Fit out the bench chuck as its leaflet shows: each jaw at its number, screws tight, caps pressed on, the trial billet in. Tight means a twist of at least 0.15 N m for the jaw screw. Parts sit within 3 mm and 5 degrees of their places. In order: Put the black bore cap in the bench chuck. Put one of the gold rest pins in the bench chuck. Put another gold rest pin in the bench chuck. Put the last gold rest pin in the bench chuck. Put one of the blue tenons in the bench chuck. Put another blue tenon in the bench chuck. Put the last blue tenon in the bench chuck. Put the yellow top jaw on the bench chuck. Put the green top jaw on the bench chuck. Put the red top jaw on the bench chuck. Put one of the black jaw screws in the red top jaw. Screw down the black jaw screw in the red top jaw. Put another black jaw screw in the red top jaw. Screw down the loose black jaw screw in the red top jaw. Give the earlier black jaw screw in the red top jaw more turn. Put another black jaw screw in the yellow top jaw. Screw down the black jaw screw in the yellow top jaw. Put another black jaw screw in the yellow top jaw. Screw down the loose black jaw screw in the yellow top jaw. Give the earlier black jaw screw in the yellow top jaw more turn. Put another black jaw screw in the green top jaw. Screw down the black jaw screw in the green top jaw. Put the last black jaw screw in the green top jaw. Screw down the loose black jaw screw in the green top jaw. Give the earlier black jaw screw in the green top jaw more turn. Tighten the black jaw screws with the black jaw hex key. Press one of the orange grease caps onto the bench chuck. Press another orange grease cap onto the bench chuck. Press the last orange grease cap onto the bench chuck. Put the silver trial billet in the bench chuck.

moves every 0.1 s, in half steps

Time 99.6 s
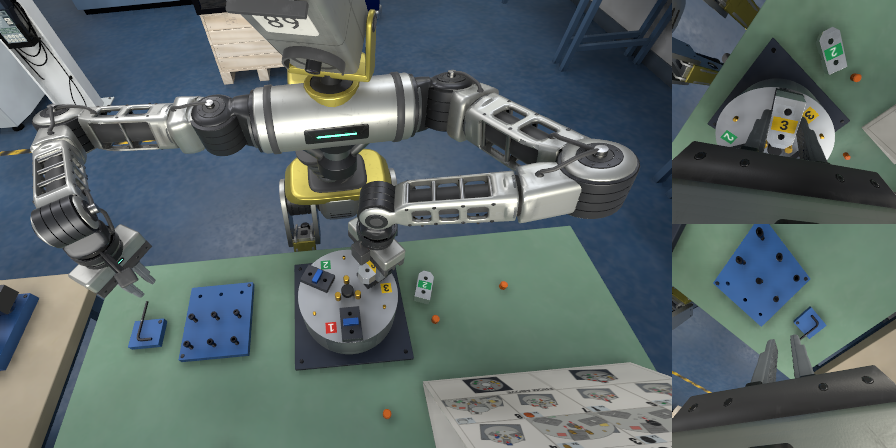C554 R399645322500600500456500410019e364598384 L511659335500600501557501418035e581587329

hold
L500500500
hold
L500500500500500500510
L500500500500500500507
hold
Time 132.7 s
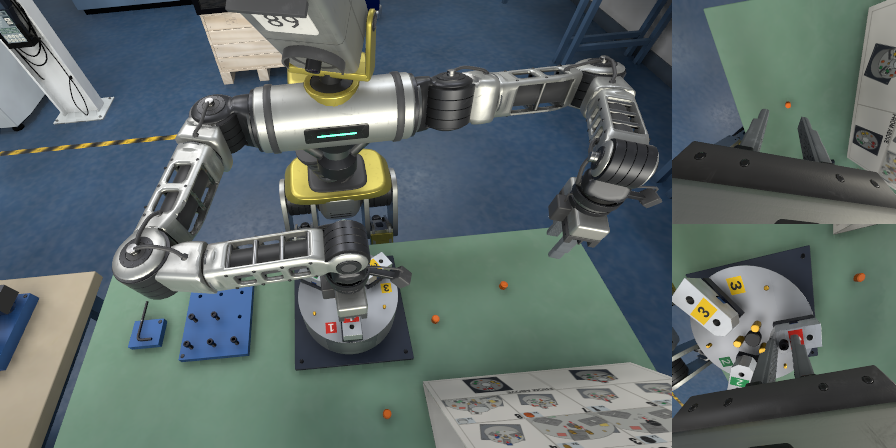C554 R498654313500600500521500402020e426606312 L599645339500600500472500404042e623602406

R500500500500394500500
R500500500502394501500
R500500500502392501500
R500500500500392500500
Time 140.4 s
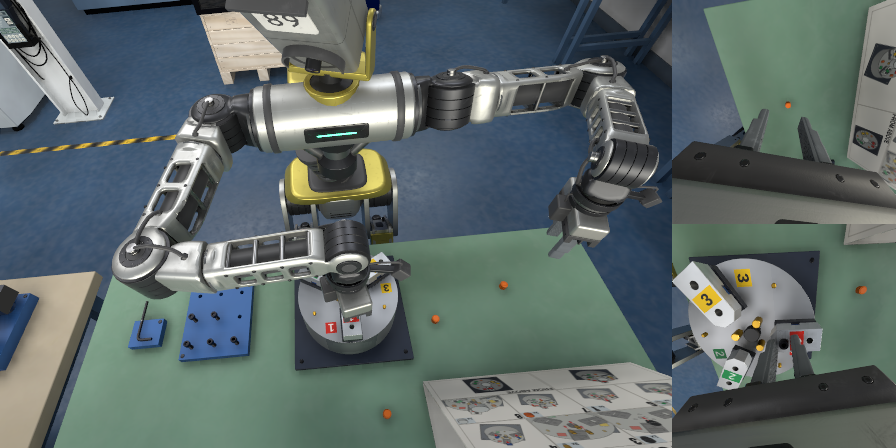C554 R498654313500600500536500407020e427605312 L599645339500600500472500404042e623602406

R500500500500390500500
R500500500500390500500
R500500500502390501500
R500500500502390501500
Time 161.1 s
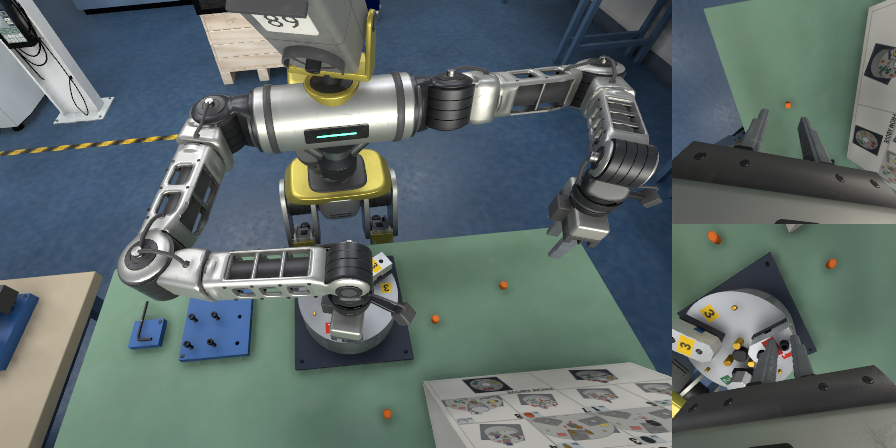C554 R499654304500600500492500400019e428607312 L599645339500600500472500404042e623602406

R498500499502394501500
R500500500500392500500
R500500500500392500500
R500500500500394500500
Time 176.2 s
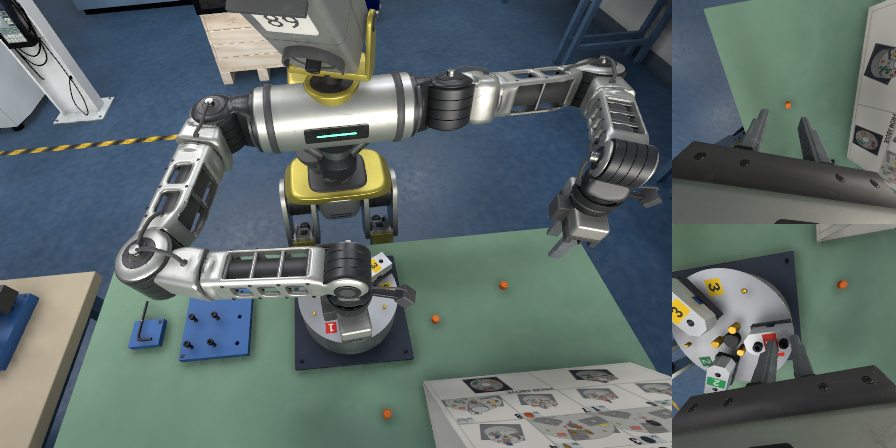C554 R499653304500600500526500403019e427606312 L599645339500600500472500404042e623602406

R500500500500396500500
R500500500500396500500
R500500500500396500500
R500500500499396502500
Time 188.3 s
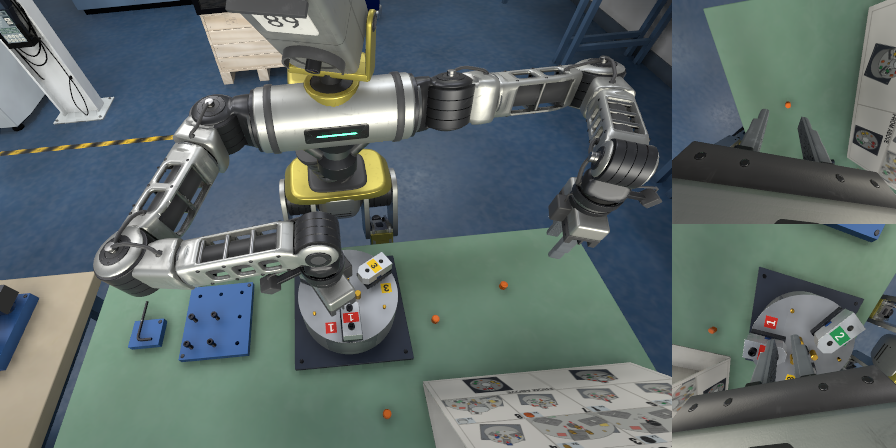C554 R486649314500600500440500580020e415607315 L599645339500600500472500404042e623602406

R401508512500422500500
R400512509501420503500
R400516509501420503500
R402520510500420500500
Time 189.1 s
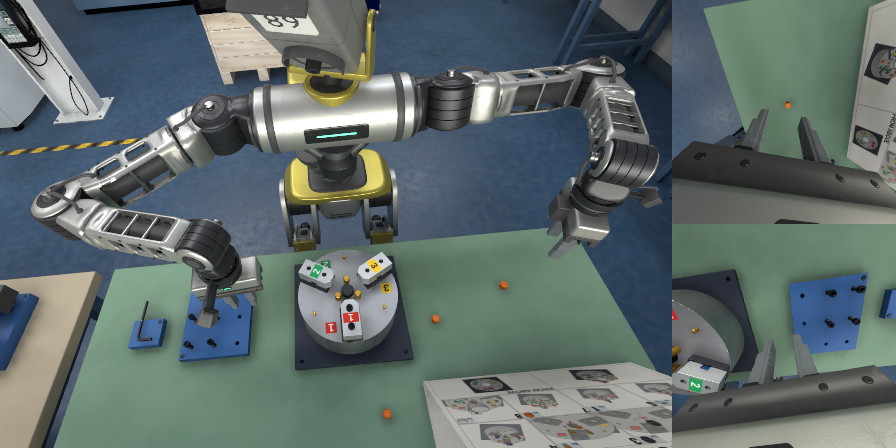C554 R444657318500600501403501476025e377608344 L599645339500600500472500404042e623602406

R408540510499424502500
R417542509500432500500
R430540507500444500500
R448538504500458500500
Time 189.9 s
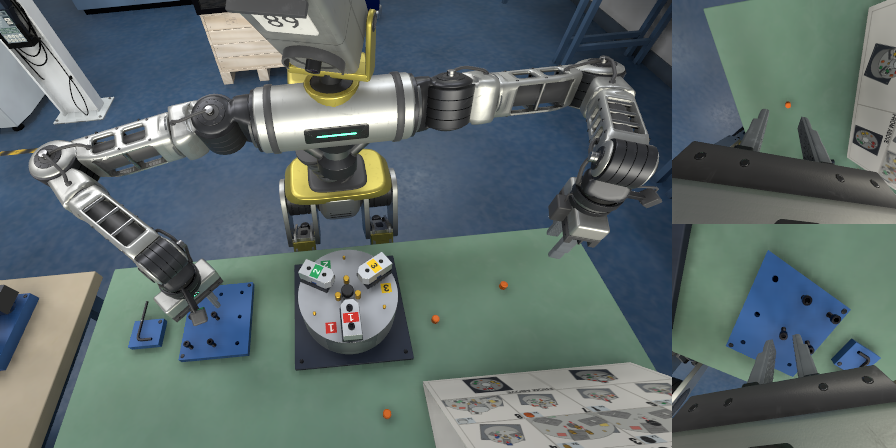C554 R422672320500600500434500425025e367606365 L599645339500600500472500404042e623602406

hold
hold
R503510499
R503520499
R503524499
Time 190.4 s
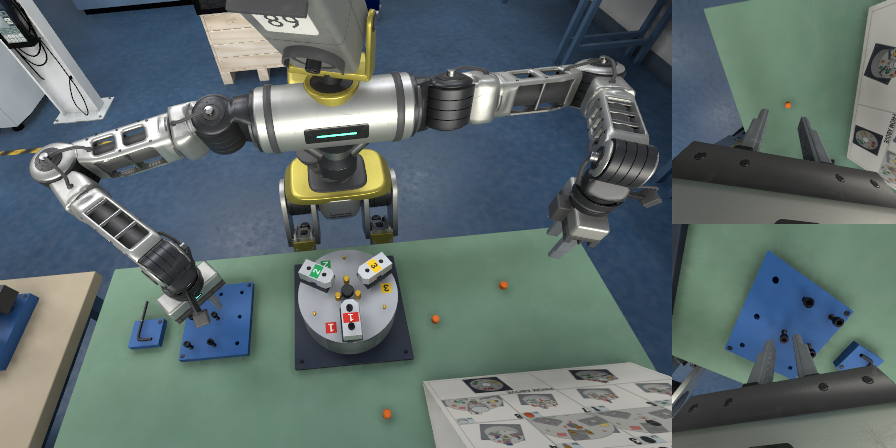C554 R422674320500600500434500425025e367606364 L599645339500600500472500404042e623602406

R500520500
R500514500
R500508500
R500504500
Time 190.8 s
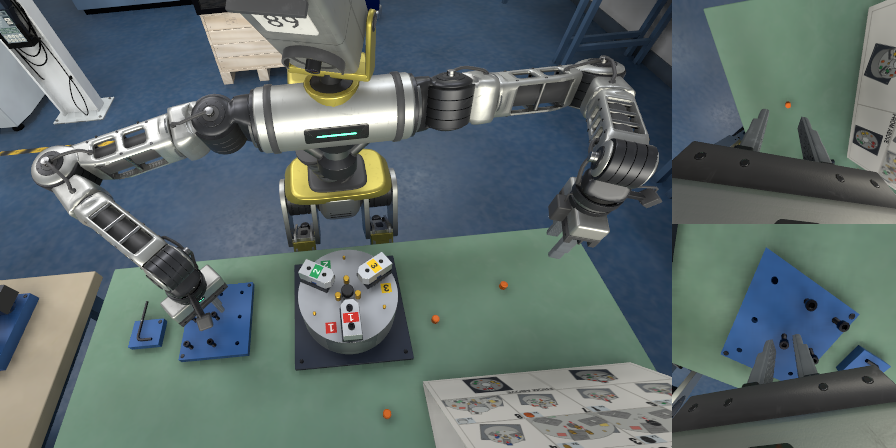C554 R423677320500600500434500425025e367607364 L599645339500600500472500404042e623602406

hold
hold
R500500500500500500475
hold
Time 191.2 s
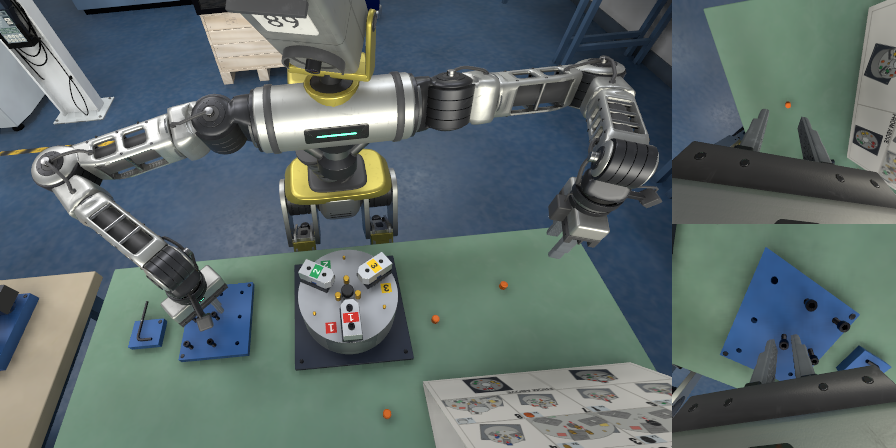C554 R422678320500600500434500425012e367607364 L599645339500600500472500404042e623602406

hold
hold
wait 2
R500490500
R500480500
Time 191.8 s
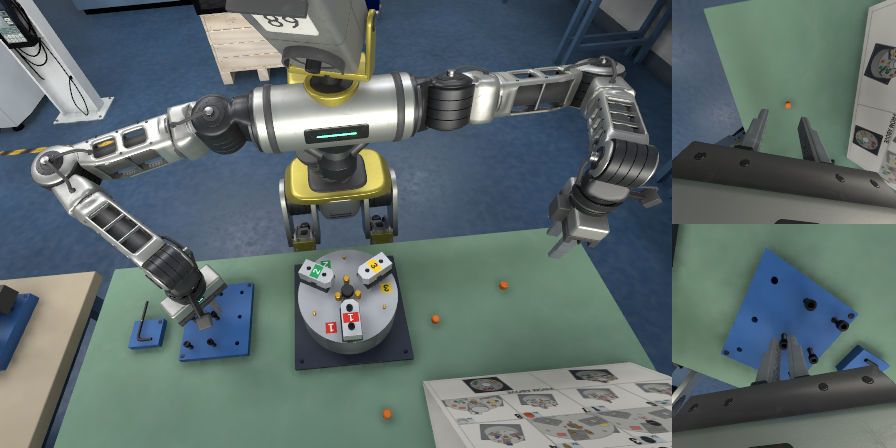C554 R422676320500600500434500425012e367607364 L599645339500600500472500404042e623602406

R500470500
R502464501500496500500
R514450502500480500500
R530442506500462500500
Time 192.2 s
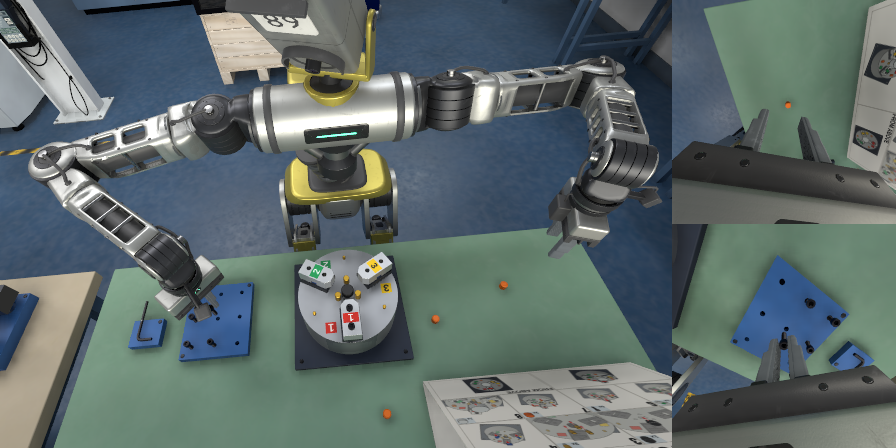C554 R425667320500600500442500419012e367606364 L598645339500600500472500404042e623602406

R546442507500444500500e512494462
R556452508500430500500
R559460507500424500500
R560466509502424501500
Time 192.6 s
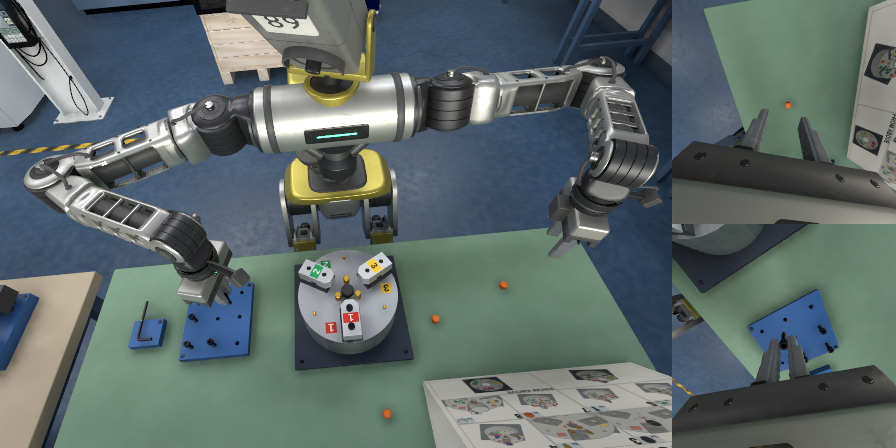C554 R436657322500600500490500401012e370605355 L599645339500600500472500404042e623602406

R560470509502426501500
R560472509500426500500
R558474509500424500500
R558476509500424500500
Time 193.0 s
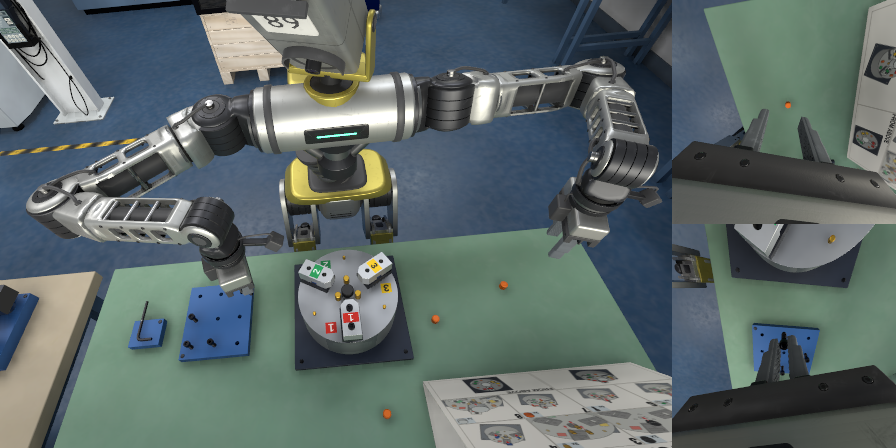C554 R449651324499600500545500410012e378606341 L599645339500600500472500404042e623602406

R561478507501424498500e548494442
R561478507501424498500e554492444
R560480509500426500500e558490445
R560482509500426500500
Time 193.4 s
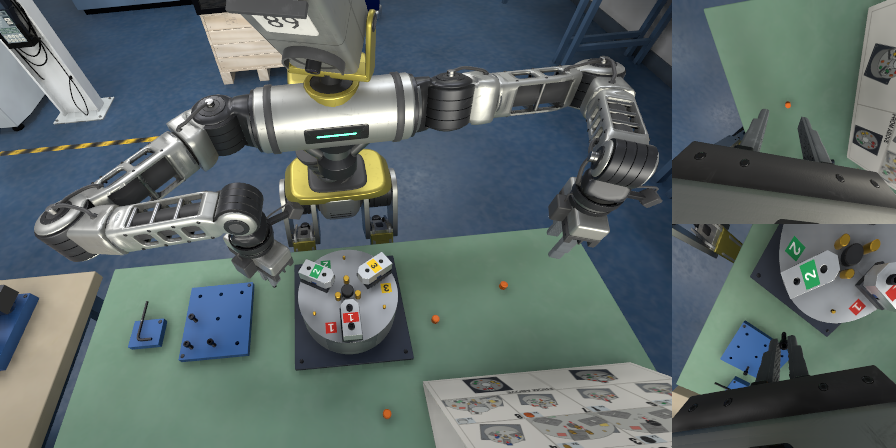C554 R462646326500600500586500448012e390605329 L599645339500600500472500404042e623602406

R558484509500424500500
R558484509500424500500e560482459
R560484509500426500500e557468462
R560484509500424500500e561474467
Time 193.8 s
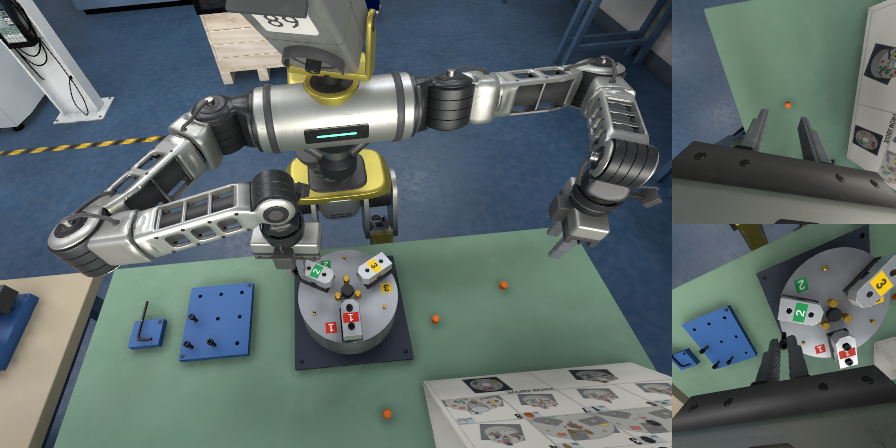C554 R475643328499600499600501502012e403601320 L599645339500600500472500404042e623602406

R558486509503424499500
R558488509503424499500
R560488509500424500500e560476478
R560490509498424499500e564466483
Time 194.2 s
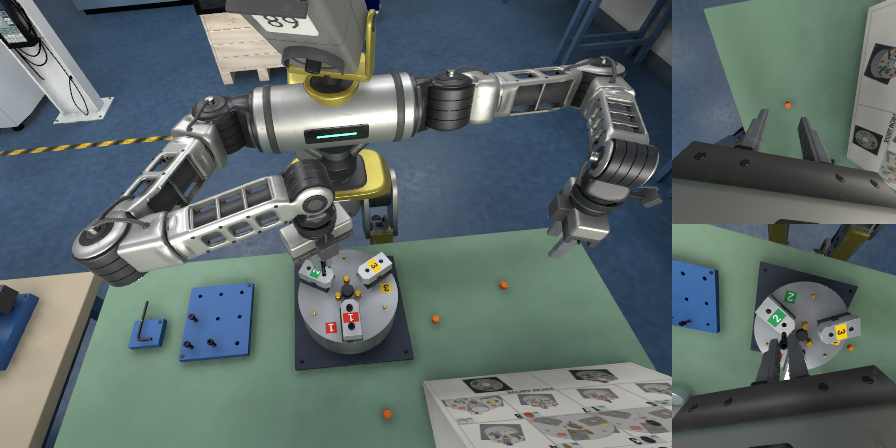C554 R488640330500600500583500556012e417598314 L599645339500600500472500404042e623602406

R560490509500424500500e564480485
R558492509500424500500e565498488
R558496509501424498500e564502491
R558500509501426498500
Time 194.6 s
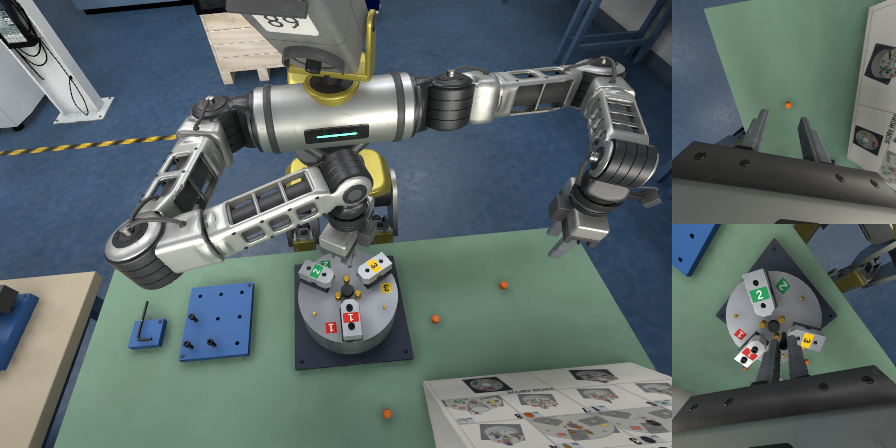C554 R501639332500600500540500592012e431595311 L599645339500600500472500404042e623602406

R553510507500432500500
R544520506500444500500
R526524504500466500500
R508522501
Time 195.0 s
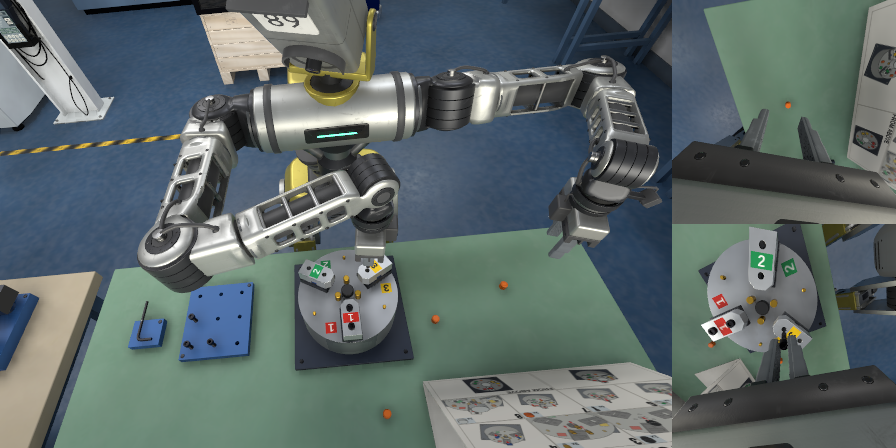C554 R508643333499600500507500600012e440598311 L599645339500600500472500404042e623602406

R500514500
R500506500
hold
hold
R500502500501500498500
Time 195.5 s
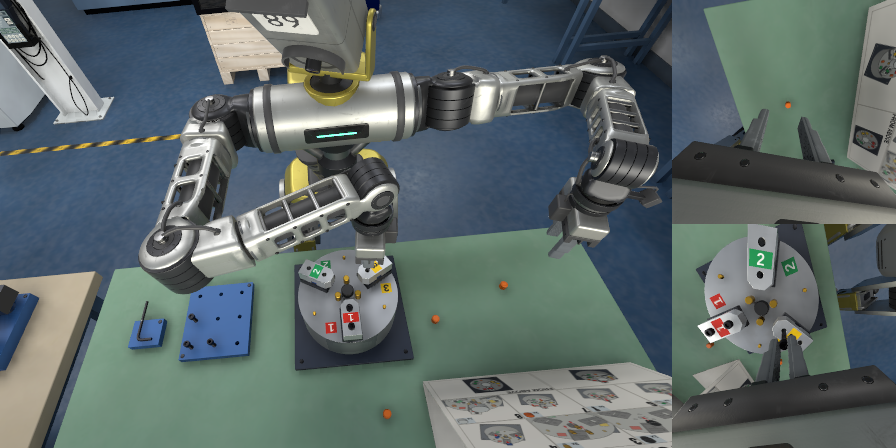C554 R508644333500600500507500600012e440599311 L599645339500600500472500404042e623602406

R497506501
R497508501
R500508500
R500510500
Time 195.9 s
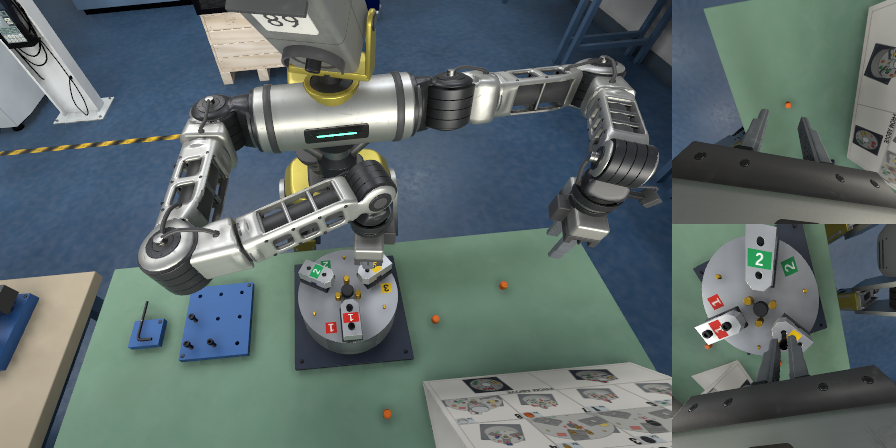C554 R508646333500600500507500600012e440600311 L599645339500600500472500404042e623602406

R500514500
R500520500
R500524500
R500522500
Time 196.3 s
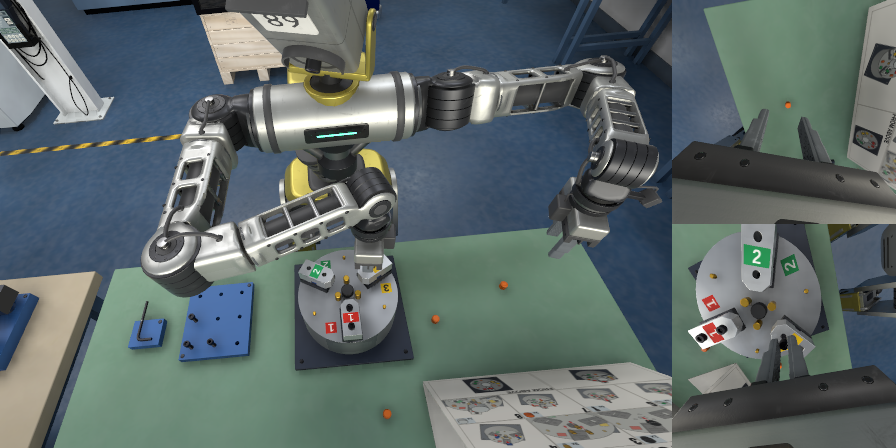C554 R508650333500600500507500600012e440602311 L599645339500600500472500404042e623602406

R500518500
R500514500
R500512500
hold
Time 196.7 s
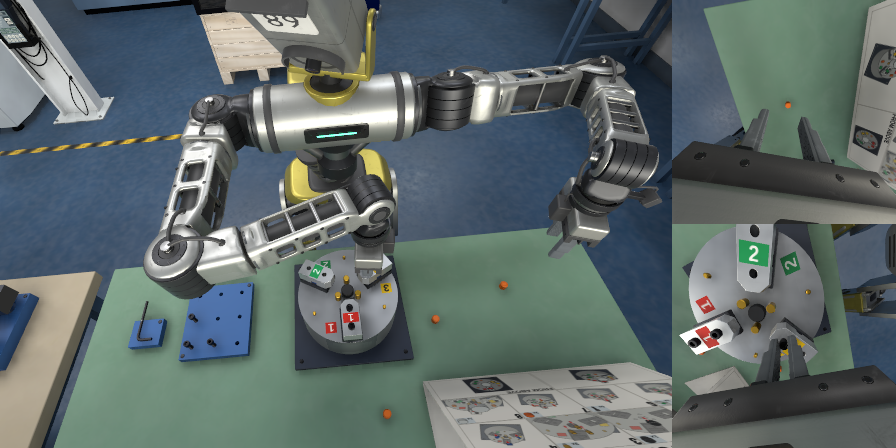C554 R508653333500600500507500600012e439604311 L599645339500600500472500404042e623602406

hold
R500502500500542500500
R500502500500586500500
R500502500500606500500
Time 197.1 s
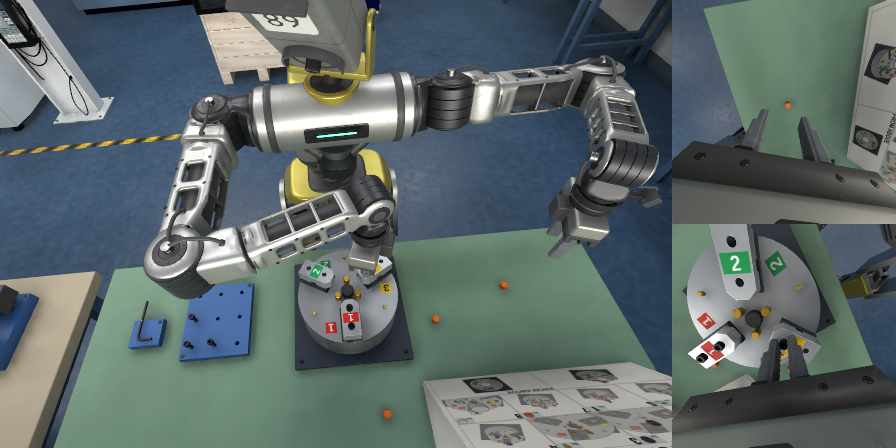C554 R508653333500600500536500593012e439604311 L599645339500600500472500404042e623602406

R500502500500606500500
R500502500500606500500
R500502500500606500500
R500502500500608500500
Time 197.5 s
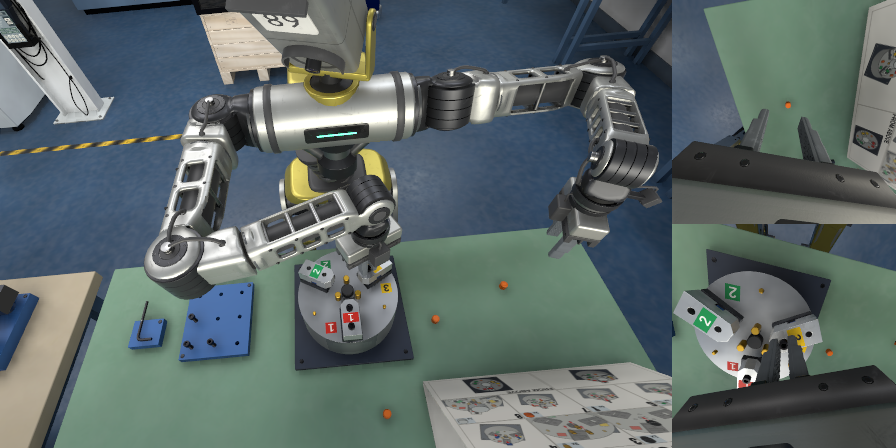C554 R508653333500600500591500541012e439604311 L599645339500600500472500404042e623602406

R500502500500608500500
R500502500500606500500
R500502500500606500500
R500502500500606500500
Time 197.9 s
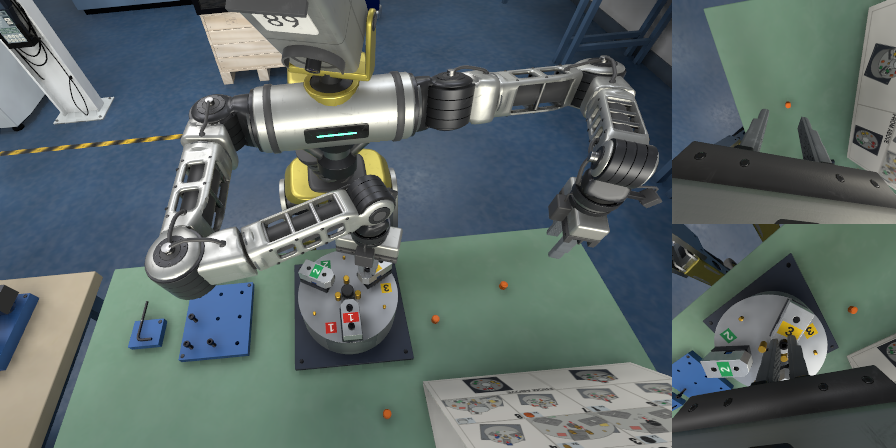C554 R508653333500600500593500464012e439604311 L599645339500600500472500404042e623602406

R500502500500606500500
R500502500500608500500
R500502500500608500500
R500502500500606500500
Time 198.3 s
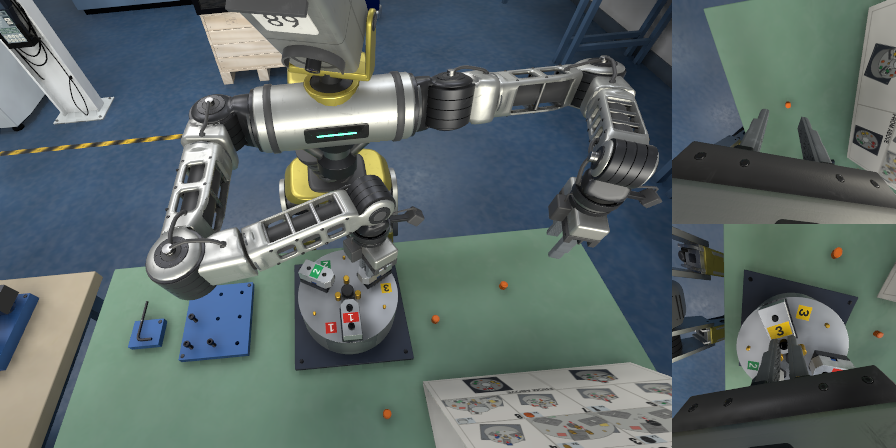C554 R508653333500600500541500409012e439605311 L599645339500600500472500404042e623602406

R500502500500606500500
R500500500500608500500
R500500500500608500500
R500500500500606500500
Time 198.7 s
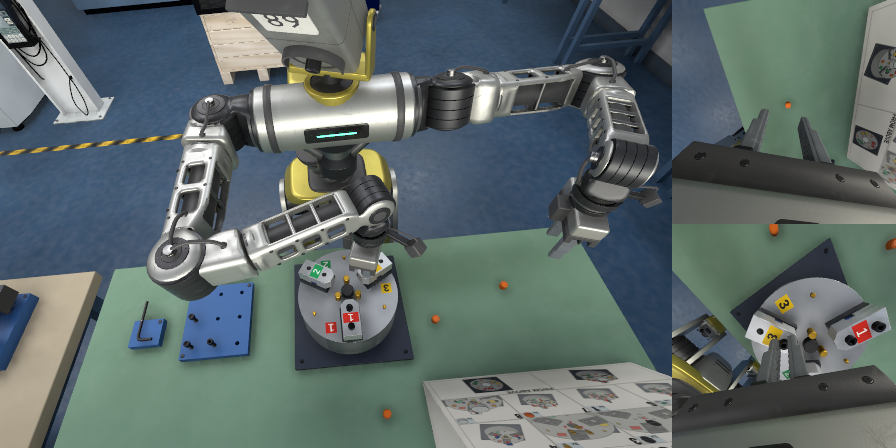C554 R508653333500600500464500407012e440605311 L599645339500600500472500404042e623602406

R500500500500604500500
R500500500500604500500
R500500500500606500500
R500500500500606500500
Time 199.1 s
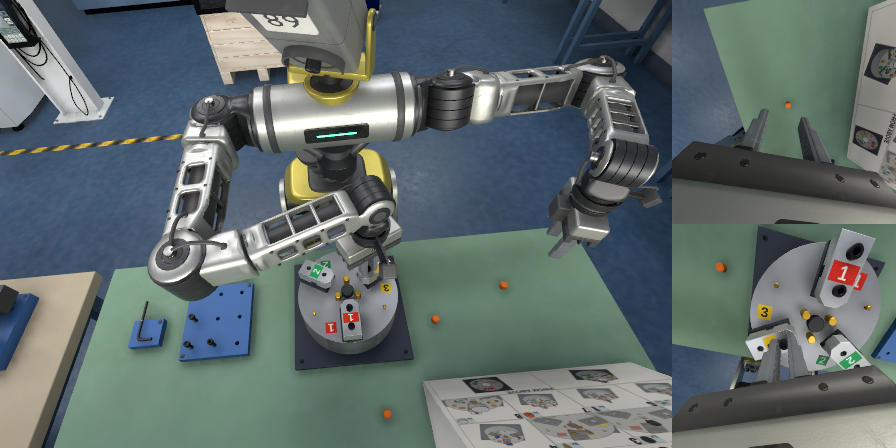C554 R508653333500600500409500459012e440606311 L599645339500600500472500404042e623602406

R500500500500604500500
R500500500500604500500
R500500500500606500500
R500500500500606500500
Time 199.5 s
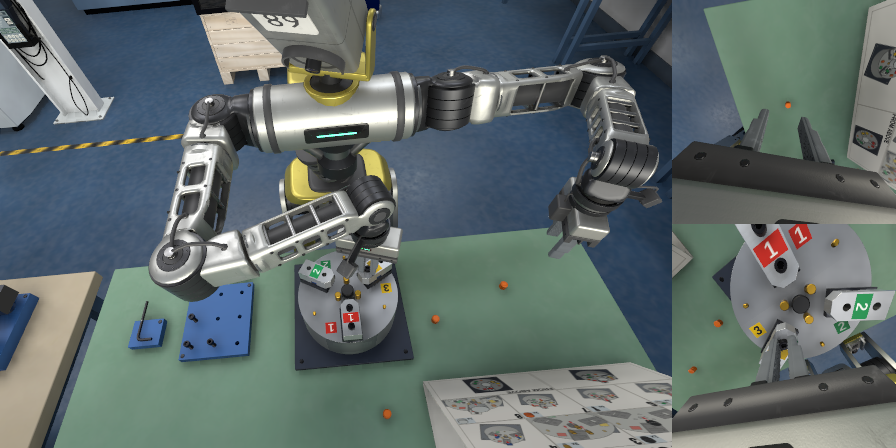C554 R508653333500600500406500535012e440607311 L599645339500600500472500404042e623602406

R500500500500598500500
R500500500500562500500
hold
R500500500500504500500
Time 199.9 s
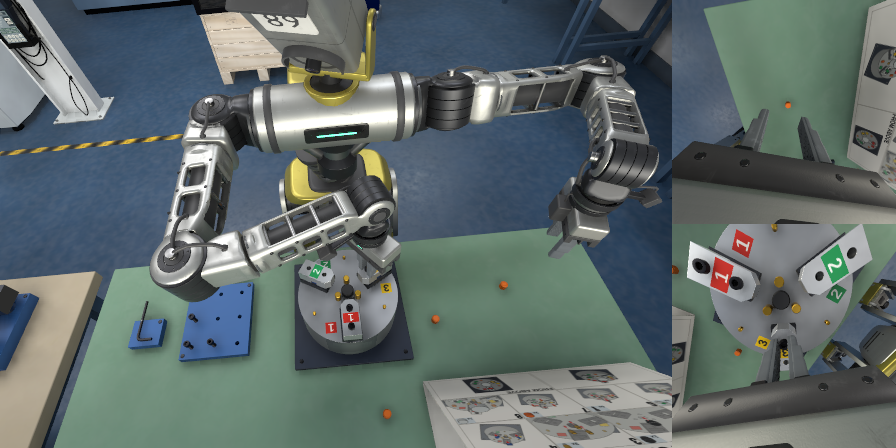C554 R508653333500600500432500573012e440607311 L599645339500600500472500404042e623602406

hold
hold
R500500500500500500510
R500500500500500500508
hold
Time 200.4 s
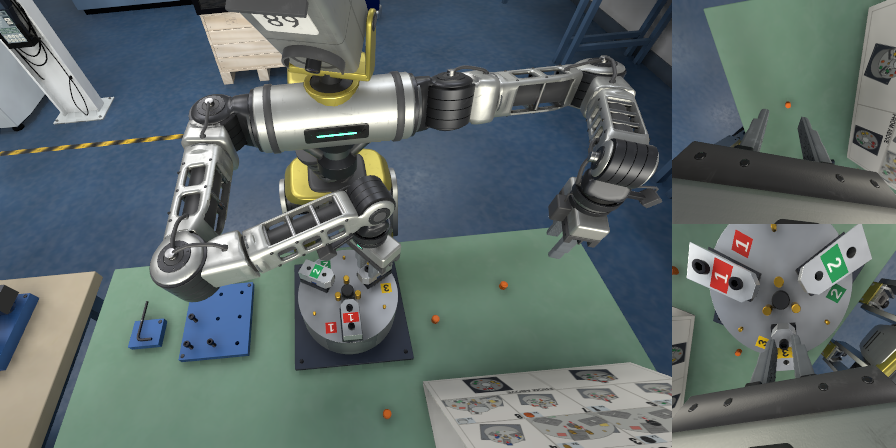C554 R508653333500600500432500574020e440607311 L599645339500600500472500404042e623602406

hold
R500500500500498500500
R502502501500484500500
R502502501500466500500
R500502500500436500500
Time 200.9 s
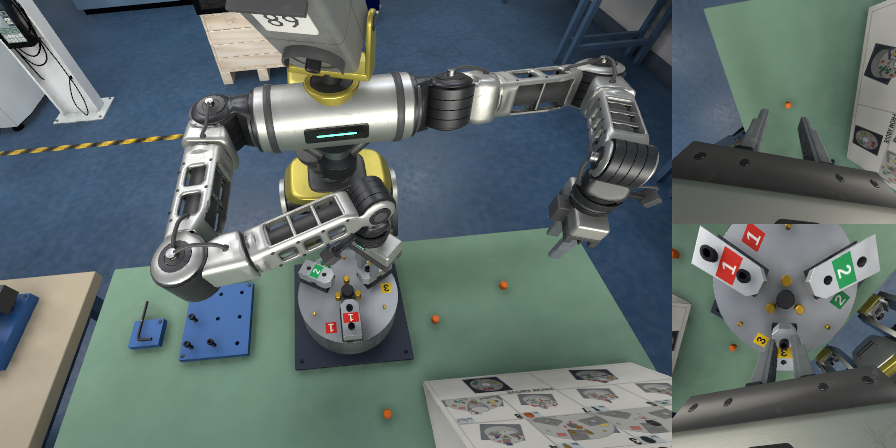C554 R508654333500600500420500560020e440607311 L599645339500600500472500404042e623602406

R500500500500408500500
R500500500500396500500
R500500500500392500500
R500500500500392500500
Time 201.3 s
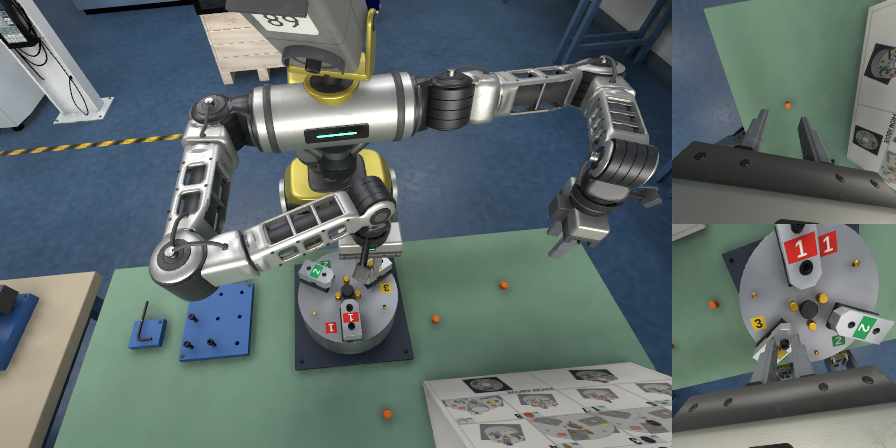C554 R508654333500600500401500488020e440606311 L599645339500600500472500404042e623602406

R500500500500394500500
R500500500500394500500
R500500500500392500500
R500500500500392500500
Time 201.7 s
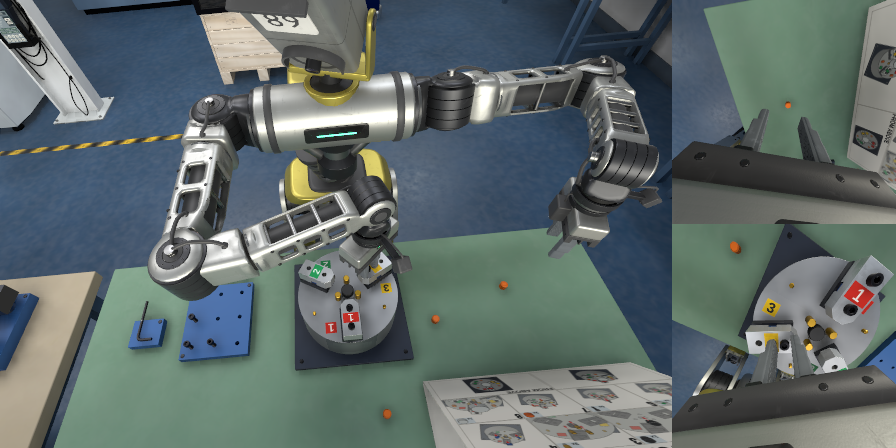C554 R508654333500600500439500421020e440605311 L599645339500600500472500404042e623602406

R500500500500394500500
R500500500500394500500
R500500500500392500500
R500500500500392500500
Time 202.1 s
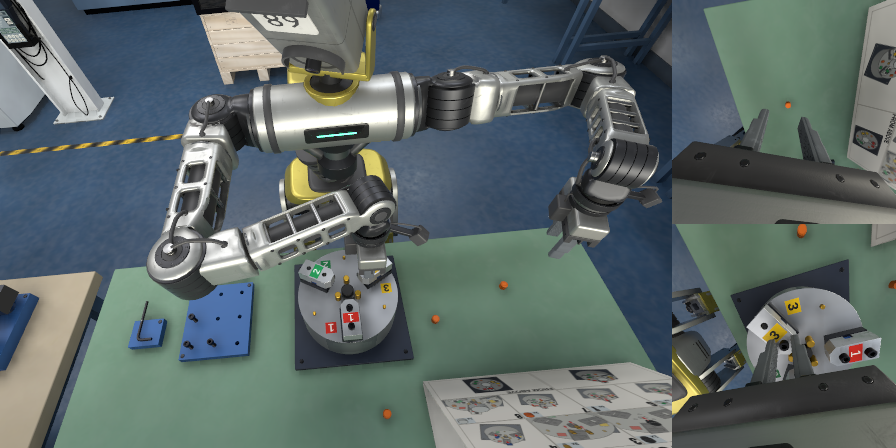C554 R508654333500600500514500401020e440605311 L599645339500600500472500404042e623602406

R500500500500394500500
R500500500502394501500
R500500500502392501500
R500500500500392500500
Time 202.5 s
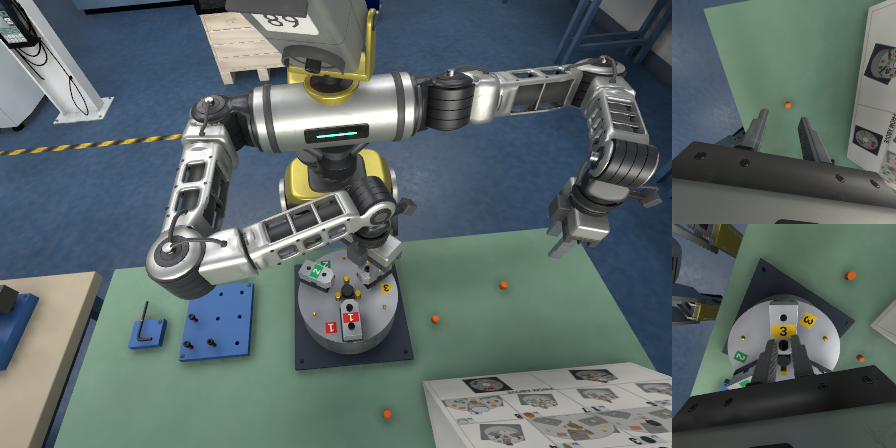C554 R508654333500600500581500441020e440604311 L599645339500600500472500404042e623602406

R500500500500394500500
R500500500500394500500
R500500500500392500500
R500500500500392500500
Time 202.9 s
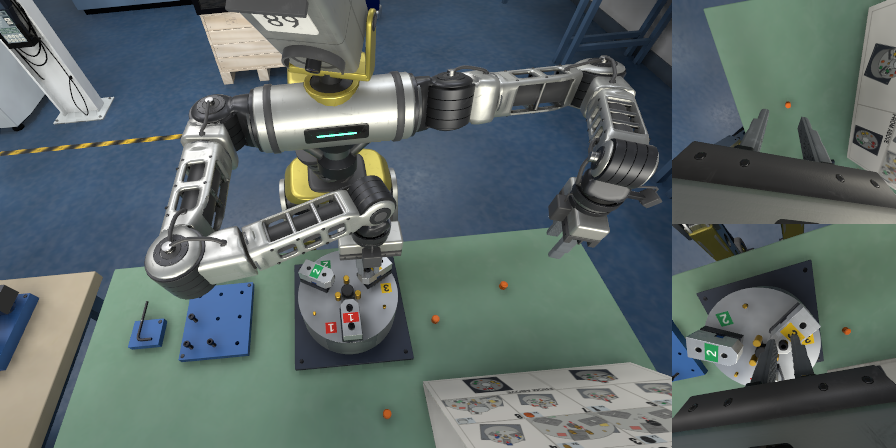C554 R508654333500600500599500516020e440604311 L599645339500600500472500404042e623602406

R500500500500394500500
R500500500500394500500
R500500500500392500500
R500500500500392500500
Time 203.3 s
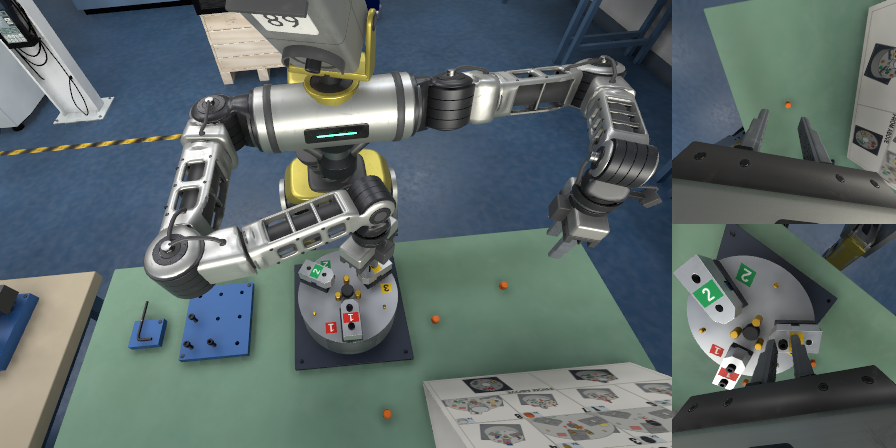C554 R508654333500600500558500582020e440603311 L599645339500600500472500404042e623602406

R500500500500398500500
R500500500499422502500
R500500500499450502500
R500500500500476500500
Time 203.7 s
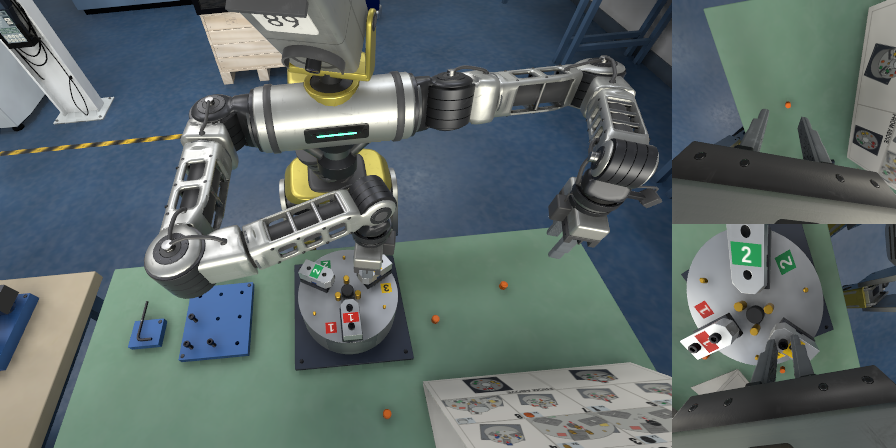C554 R508654333500600500511500599020e440603311 L599645339500600500472500404042e623602406

hold
hold
R500500500500500500480
hold
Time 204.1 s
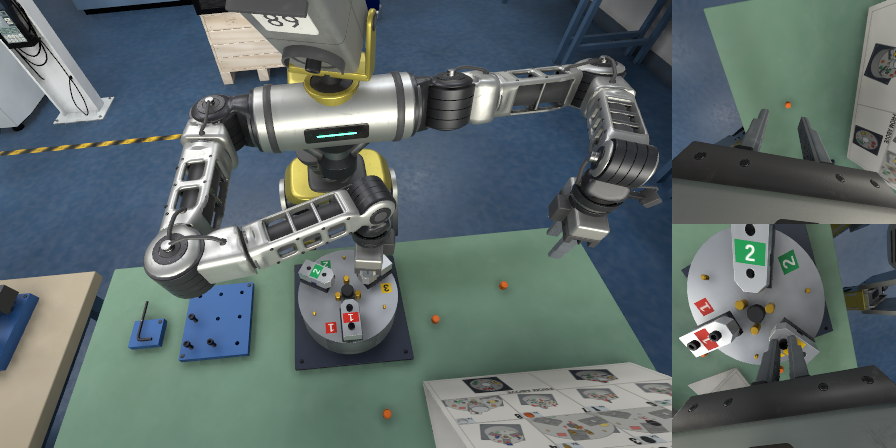C554 R508654333500600500510500600012e440603311 L599645339500600500472500404042e623602406

hold
hold
R500500500500508500500
R500500500500546500500
R500500500500588500500
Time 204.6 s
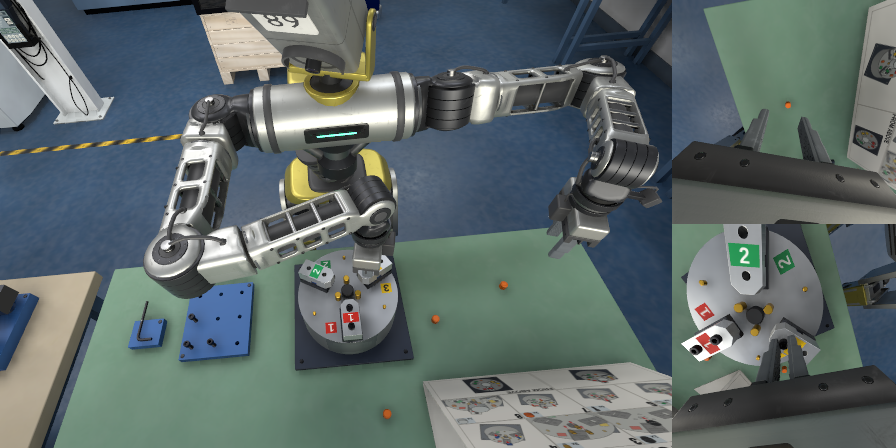C554 R508654333500600500524500597012e440603311 L599645339500600500472500404042e623602406

R500500500500608500500
R499500502500612500500
R499500502500614500500
R499500502500614500500
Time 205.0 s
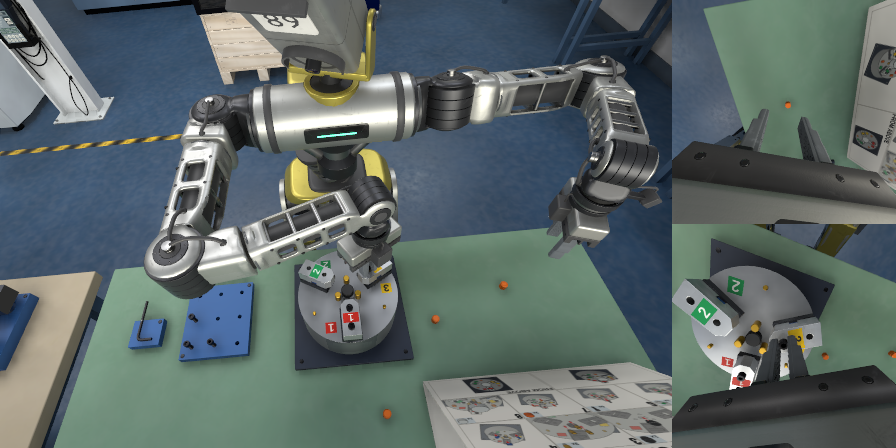C554 R508654333500600500587500549012e440603311 L599645339500600500472500404042e623602406

R501500503500612500500
R501500503500612500500
R501500503501612498500
R501500503501614498500
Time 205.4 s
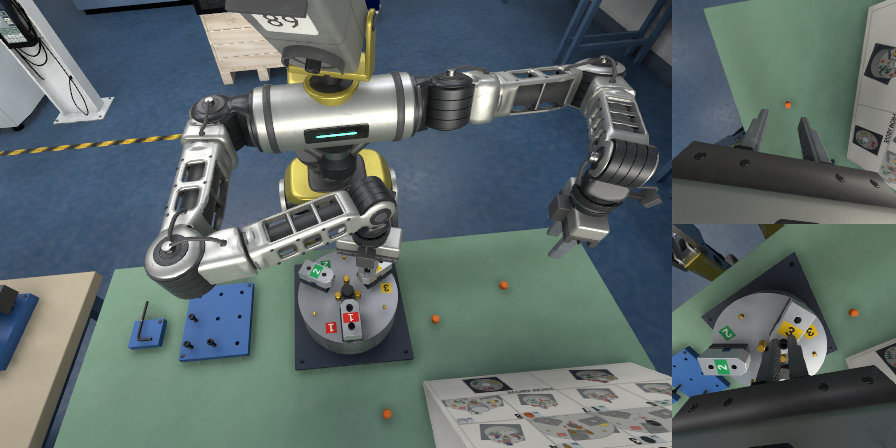C554 R508654333500600500595500468012e440604311 L598645339500600500472500404042e623602406

R501500503500614500500
R501500503500612500500
R504500501499612497500
R504500501499614497500
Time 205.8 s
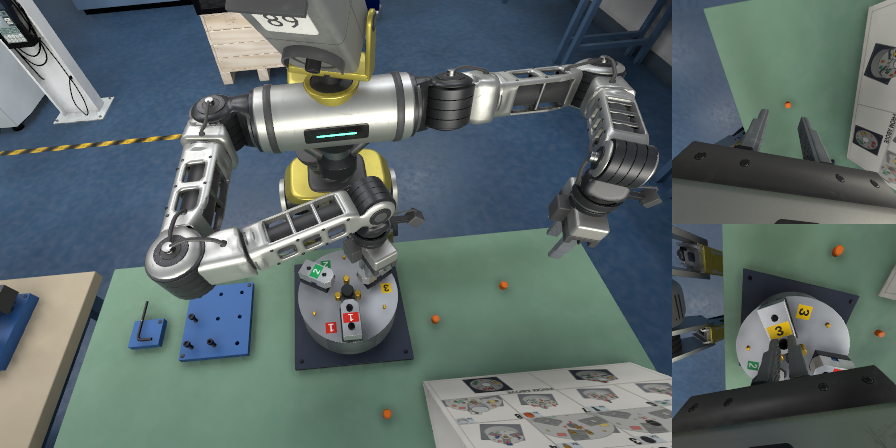C554 R508654333499600500540500408012e440604311 L598645339500600500472500404042e623602406

R504500501501614498500
R504500501501612498500e504508501
R504498501500612500500
R502498501498612499500
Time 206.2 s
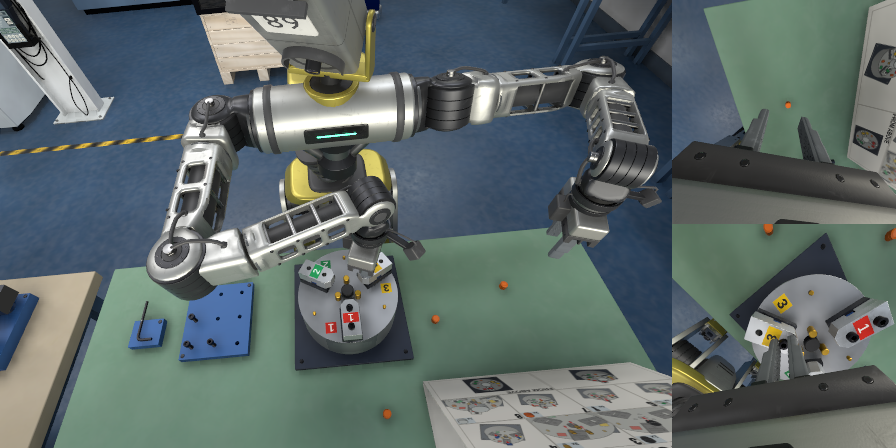C554 R508654333499600500459500409012e440605311 L598645339500600500472500404042e623603406

R503498499499614497500
R503498499499614497500
R503498499500614500500
R503498499500612500500
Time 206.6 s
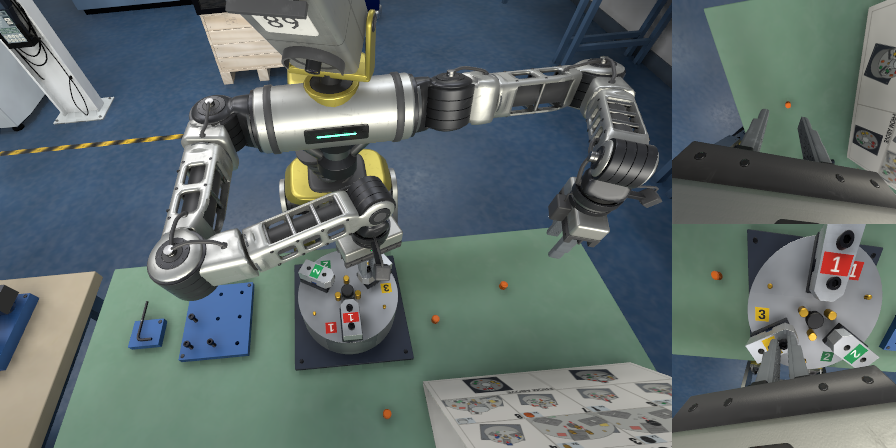C554 R508654333500600500405500470012e440606311 L598645339500600500472500404042e623603406

R503498499498612499500
R503498499498614499500
R501498498498614499500
R501498498500606500500e502508501
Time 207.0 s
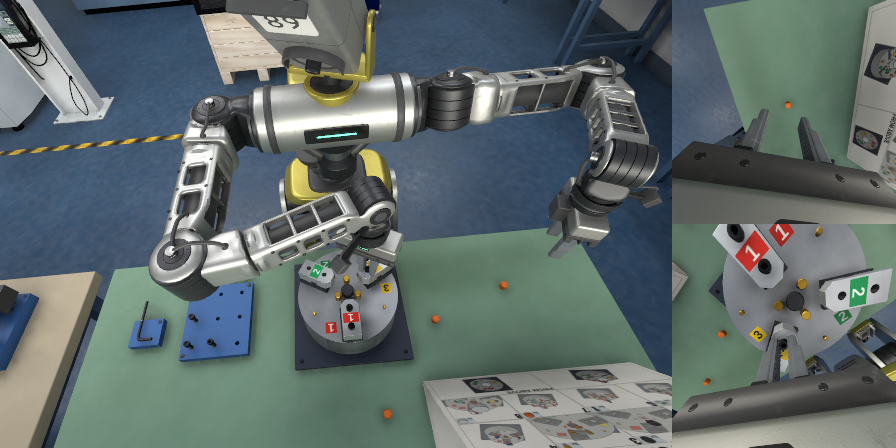C554 R508654333500600500414500551012e440606311 L599645339500600500472500404042e623603406

R501498498500566500500
R500498500500524500500
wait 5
R500496500
hold
hold
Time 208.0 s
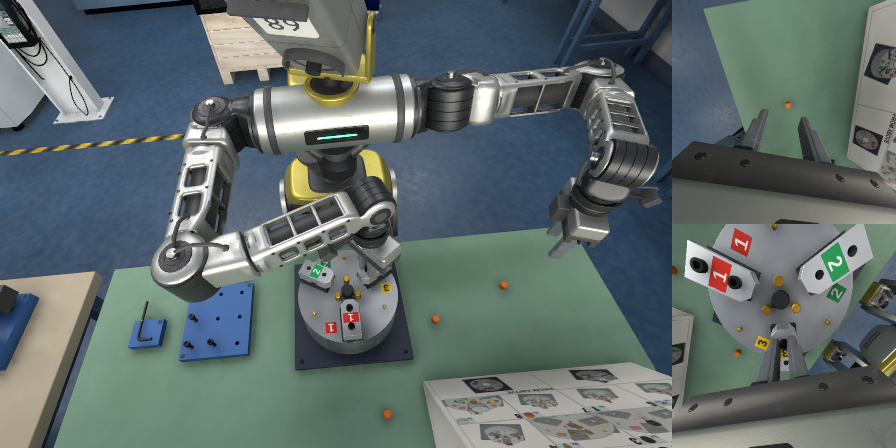C554 R508654333500600500432500574012e440607311 L599645339500600500472500404042e623603406

R500496500500500500510
R500496500500500500508
hold
hold
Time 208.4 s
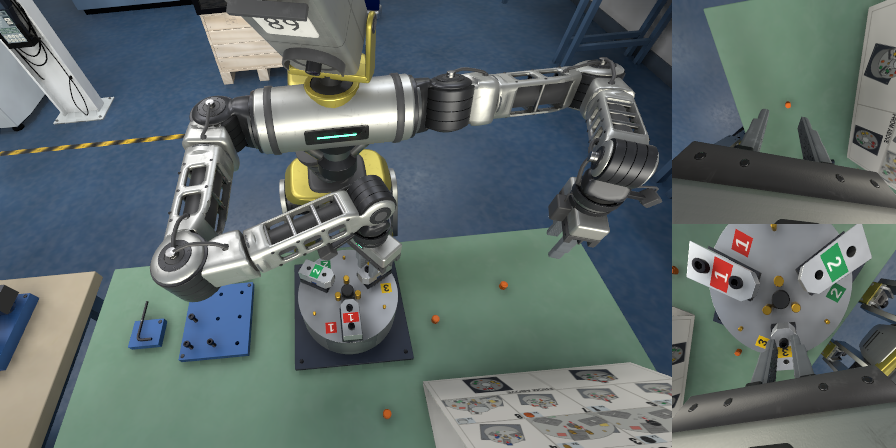C554 R508653333500600500432500574020e440607311 L599645339500600500472500404042e623603406

R500502500500476500500
R500500500500432500500
R500500500500402500500
R500500500500392500500
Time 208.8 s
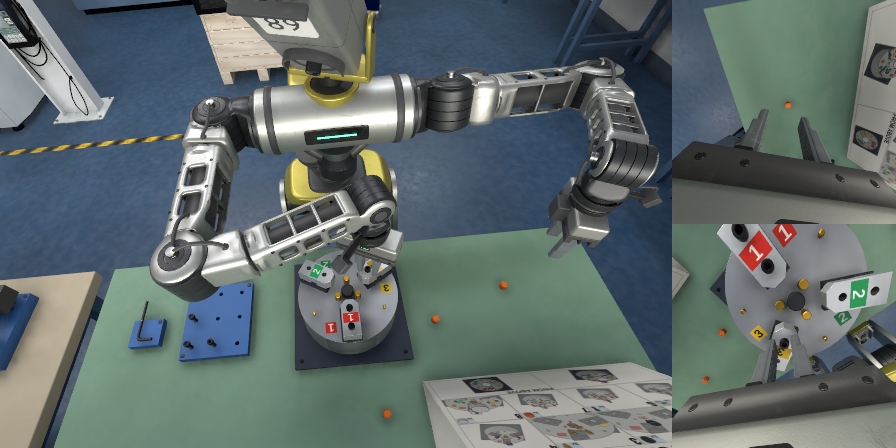C554 R508653333500600500405500530020e440607311 L599645339500600500472500404042e623603406

R500500500500390500500
R500500500500390500500
R500500500500390500500
R500500500500390500500
